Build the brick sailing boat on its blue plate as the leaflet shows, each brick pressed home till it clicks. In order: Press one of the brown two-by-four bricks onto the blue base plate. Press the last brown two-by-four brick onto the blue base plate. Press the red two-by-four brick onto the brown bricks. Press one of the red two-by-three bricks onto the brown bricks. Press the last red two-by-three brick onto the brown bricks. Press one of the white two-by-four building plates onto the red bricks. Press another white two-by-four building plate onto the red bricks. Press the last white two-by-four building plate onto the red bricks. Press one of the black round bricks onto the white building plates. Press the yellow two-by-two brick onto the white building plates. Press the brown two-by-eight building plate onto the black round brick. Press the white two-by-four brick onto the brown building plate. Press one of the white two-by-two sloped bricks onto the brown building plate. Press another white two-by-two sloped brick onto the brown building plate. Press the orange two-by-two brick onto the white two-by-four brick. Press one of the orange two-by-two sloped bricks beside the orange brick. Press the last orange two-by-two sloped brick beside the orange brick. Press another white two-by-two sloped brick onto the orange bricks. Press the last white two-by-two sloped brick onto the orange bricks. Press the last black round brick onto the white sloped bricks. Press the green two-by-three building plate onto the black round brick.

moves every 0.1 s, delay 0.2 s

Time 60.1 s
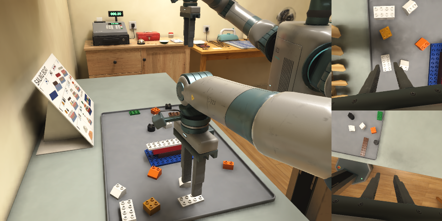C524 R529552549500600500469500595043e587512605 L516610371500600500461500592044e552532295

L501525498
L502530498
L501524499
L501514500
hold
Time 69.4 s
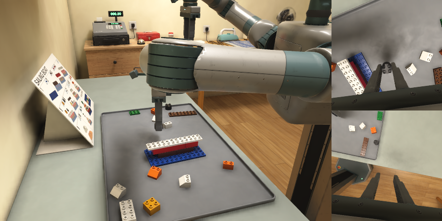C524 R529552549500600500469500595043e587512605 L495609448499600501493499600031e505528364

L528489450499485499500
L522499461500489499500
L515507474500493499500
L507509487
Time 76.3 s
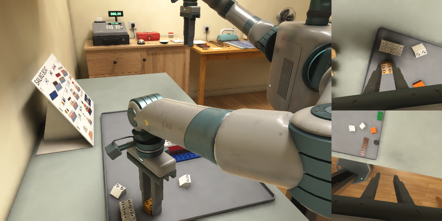C524 R529552549500600500469500595043e587512605 L490620364500600500436500577031e545535300

L510476519500503500500
L517468534500506500500
L522467545500508500500
L526470552500509500500
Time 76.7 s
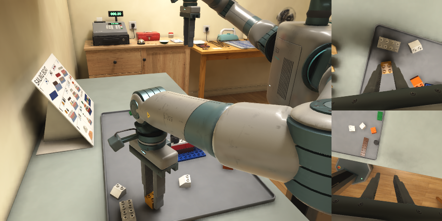C524 R529552549500600500469500595043e586512605 L492616368500600500438500578031e544534301

L527473556500509500500e472481527
L528476557500509499500e470480530
L528478558500509499500e468480534
L529481558501509499500e468483538
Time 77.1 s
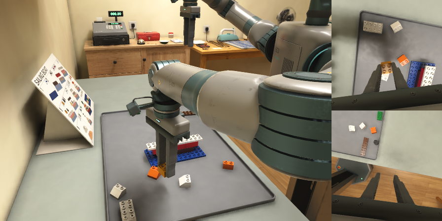C524 R529552549500600500469500595043e586512605 L502604388499600500447500585031e534527310

L529483558501509500500
L530486559501510500500
L530490559501510500500
L529499558500510500500
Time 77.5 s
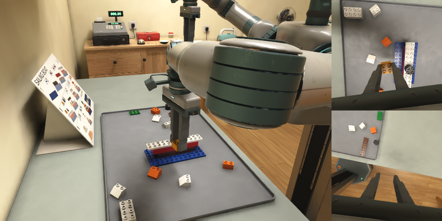C524 R529552549500600500469500595043e586512605 L512599408499600500457500590031e523520325

L527508554500509500500
L520518539501506499500
L512523523501504499500e485513525
L505518508
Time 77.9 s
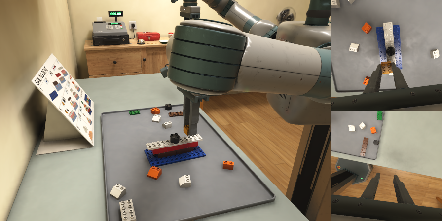C524 R529552550500600500469500595043e586512605 L521600427499600499467501594031e513519344

L502509501
hold
L501500499
hold
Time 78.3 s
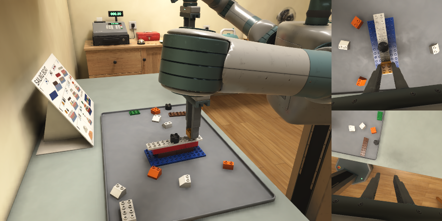C524 R529552549500600500469500595043e586512605 L522605429500600500469500595031e511522346

hold
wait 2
L501500498
hold
hold
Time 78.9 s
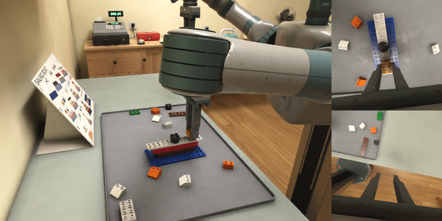C524 R529552549500600500469500595043e587512605 L522605429500600500469500595031e511522346

hold
L502503500
L503505500
L501505500
L498501499
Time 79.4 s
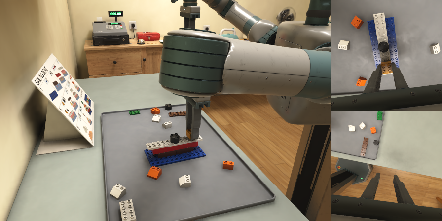C524 R529552549500600500469500595043e587512605 L523606429500600500468500595031e511523347

L500500498
L502500497
L503500499
L502499501
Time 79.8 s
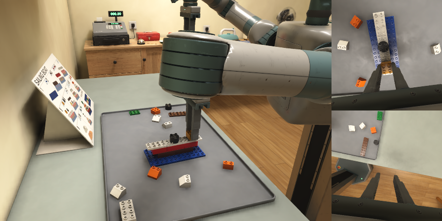C524 R529552550500600500469500595043e587512605 L522607429500600500469500595031e511523346

L501500501
L501502499
L501505498
L501509498
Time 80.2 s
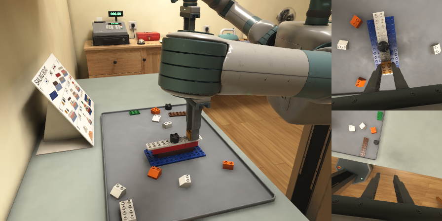C524 R529552549500600500469500595043e586512605 L523607429500600500468500595031e511523347

L501509498
L501507498500500500500
hold
hold
L501503498
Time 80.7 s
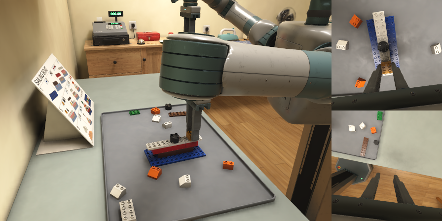C524 R529552550500600500469500595043e586512605 L523607429500600500468500595031e511524346

L501500498500500500512
L501499498
hold
hold
L501496500
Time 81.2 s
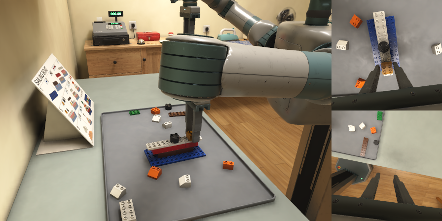C524 R528552549500600500469500595043e586512605 L523608429500600500468500595043e511524346

L501483503
L500469508
L499462524500502500500
L499466541500503500500
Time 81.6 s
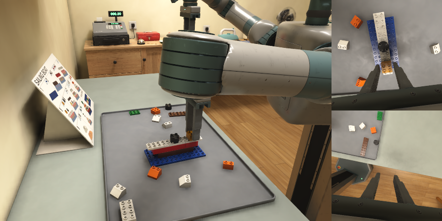C524 R529552549500600500469500595043e587512605 L523605429500600500468500595043e511523347

L498479556500504500500e486483558
L497491564500504500500
L497501566500504500500
L497506566501504500500
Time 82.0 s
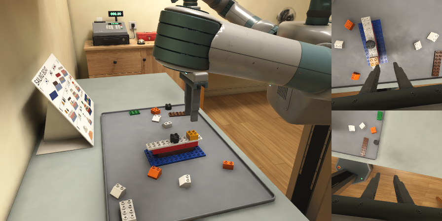C524 R529552550500600500469500595043e587512605 L522594444500600500472500596043e509515358

L498511565501504501500
L498514564501504501500
L498517564501504501500
L497519563501504500500e501517562
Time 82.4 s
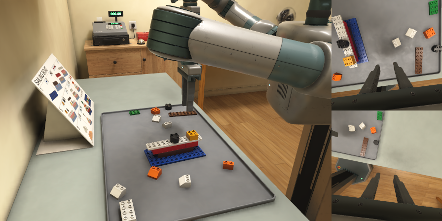C524 R529552549500600500469500595043e586512605 L521597467500600499476501597043e505516382

L497522562501504500500e504518561
L497523559501504501500
L497522548501503501500
L498519535501502501500
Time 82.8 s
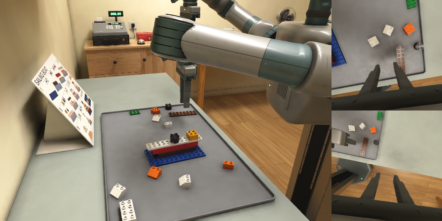C524 R529552550500600500469500595043e586512605 L520605492501600499482501598043e506523410

L499512519
L500506508501501501500
hold
hold
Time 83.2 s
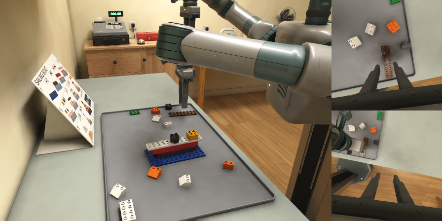C524 R529552550500600500469500595043e586512605 L520610501500600499484501599043e508527419

hold
L501513499
L501526499
L501531499
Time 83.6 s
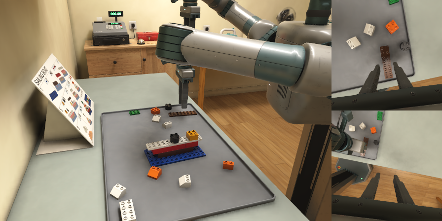C524 R529552549500600500469500595043e586512605 L520611501500600500484500599043e508528419

L500524499
L501513499
L501506499
hold
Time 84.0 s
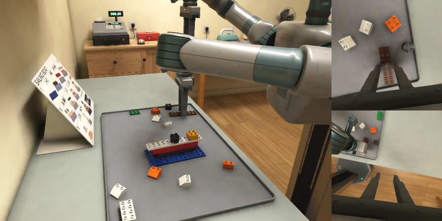C524 R529552550500600500469500595043e586512605 L520620501500600500484500599043e507533419

L501499499501500500460
L501499499501500500460
L501499499500500500469
hold
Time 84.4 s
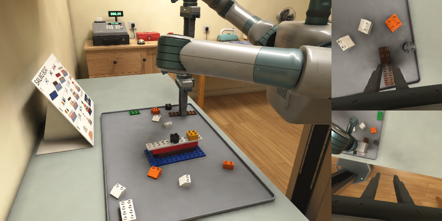C524 R529552550500600500469500595043e586512605 L520621501500600500484500599031e507534419

L501497497500499500500
L499487488
L497477475500498500500e495482475
L495471459500498500500e493477461
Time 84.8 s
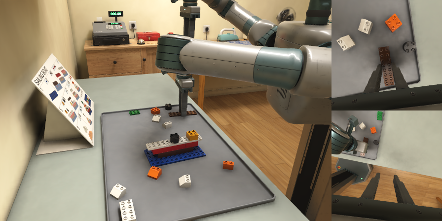C524 R529552550500600500469500595043e586512605 L520620501500600500484500599031e507534419

L493472446500497500500e492477447
L492474437500496500500
L492477434500496499500
L492479433499496499500
